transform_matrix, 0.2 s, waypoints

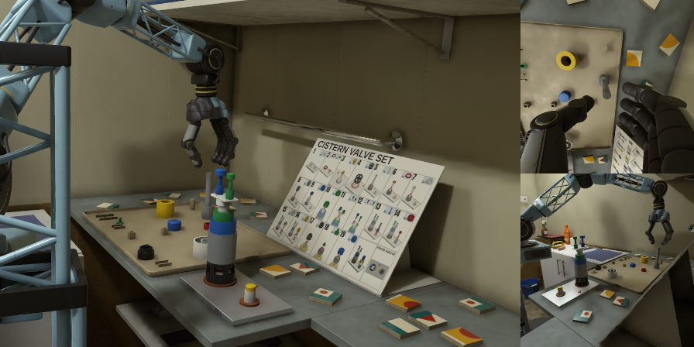R 641 -592 180, 1 -10 -100, 16 -98 10, 45, tips 0 -35 176, 30 33 178, 0 33 178, -30 33 178. Base. Camera -818 -86 447, 89 -41 -19, -40 -91 6
matrix: 0.987 0.161 0.012 0.641 0.161 -0.982 -0.099 -0.592 -0.004 0.099 -0.995 0.180; gripper: 0.045; thumb: 0.000 -0.035 0.176; index: 0.030 0.033 0.178; middle: 0.000 0.033 0.178; ring: -0.030 0.033 0.178
base: 0.000 0.000 0.000

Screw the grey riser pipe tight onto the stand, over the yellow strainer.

matrix: 0.987 0.161 0.009 0.641 0.162 -0.982 -0.102 -0.592 -0.007 0.102 -0.995 0.160; index: 0.030 0.034 0.178; middle: 0.000 0.034 0.178; ring: -0.030 0.034 0.178
